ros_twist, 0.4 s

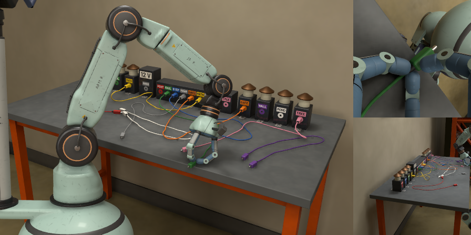R 13 -352 6, -43 28 -86, 12 96 26, 11, tips 0 -11 133, 16 9 132, -9 6 133. Base. Camera -1051 -278 582, 93 -1 -37, -1 -100 2

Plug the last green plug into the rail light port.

twist: {linear: {x: -0.001, y: 0.000, z: 0.020}, angular: {x: 0.00, y: 0.00, z: 0.00}}
gripper: {position: 0.000}
thumb: {thumb_x: 0.000, thumb_y: 0.007, thumb_z: -0.005}
index: {index_x: -0.009, index_y: -0.005, index_z: -0.004}
middle: {middle_x: 0.010, middle_y: -0.006, middle_z: -0.003}
cmd_vel: {linear: {x: 0.000, y: 0.000}, angular: {z: 0.000}}
